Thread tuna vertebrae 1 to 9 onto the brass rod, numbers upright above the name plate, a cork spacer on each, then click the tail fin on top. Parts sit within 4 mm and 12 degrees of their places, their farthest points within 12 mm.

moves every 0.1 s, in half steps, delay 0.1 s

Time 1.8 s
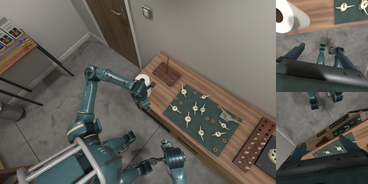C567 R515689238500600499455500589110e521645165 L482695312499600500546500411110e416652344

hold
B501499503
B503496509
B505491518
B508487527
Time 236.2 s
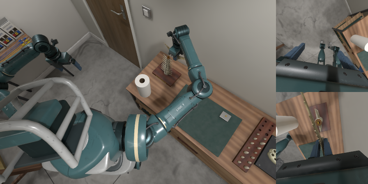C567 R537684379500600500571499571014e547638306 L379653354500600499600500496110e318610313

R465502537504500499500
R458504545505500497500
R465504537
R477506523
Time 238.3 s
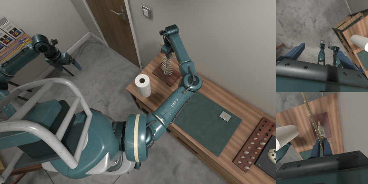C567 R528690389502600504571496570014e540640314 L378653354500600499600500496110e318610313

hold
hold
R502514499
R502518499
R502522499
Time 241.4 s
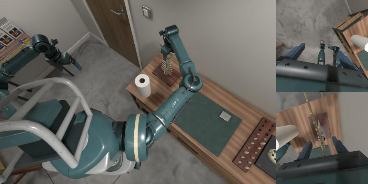C567 R528690389502600504571496570070e541640313 L379653354500600499600500496110e318610313

hold
R500494500
R500478500
R499458498
R493436493
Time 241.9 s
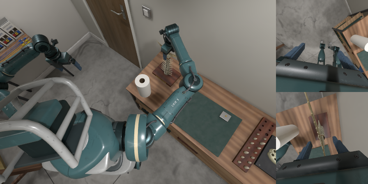C567 R528686389502600504571496570070e541638313 L379653354500600499600500496110e318610313

R483424483
R468426469
R453442455
R437466439498500501500
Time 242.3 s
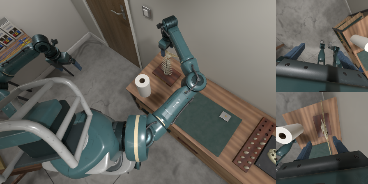C567 R521670382502600505571495570070e543633311 L379653354500600499600500496110e318610313

R438484436
R452494450
R470496472
R486498488
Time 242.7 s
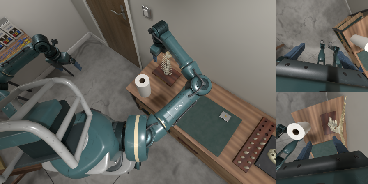C567 R511667372502600505571495570070e546633307 L379653354500600499600500496110e318610313

hold
hold
hold
hold
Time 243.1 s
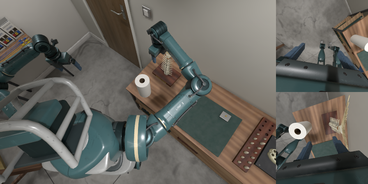C567 R511667371502600504571496570070e546633307 L379653354500600499600500496110e318610313

hold
hold
hold
hold
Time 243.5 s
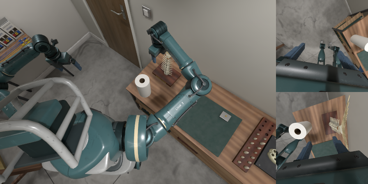C567 R511667371502600504571496570070e546633307 L379653354500600499600500496110e318610313

hold
hold
hold
hold
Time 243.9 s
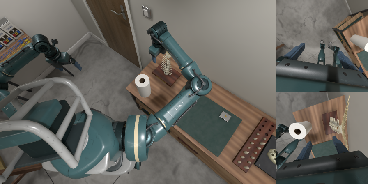C567 R511667371502600504571496570070e546633307 L379653354500600499600500496110e318610313

done
